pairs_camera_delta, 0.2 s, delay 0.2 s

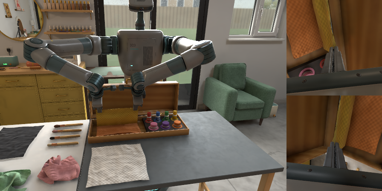R -253 84 1103, -11 56 82, 13 83 -55, 2. L -48 74 1137, -10 56 82, -13 -83 55, 2. Base. Camera 600, 1 -93 -36

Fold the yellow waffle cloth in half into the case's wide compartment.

R: position x=+4 y=+22 z=-15 rotation rx=-0.4 ry=+0.0 rz=-0.1 grip=-1 | L: position x=+4 y=+23 z=-15 rotation rx=+0.0 ry=+0.0 rz=-0.1 grip=-1 | base forward=+0 left=+0 turn_left=+0.0
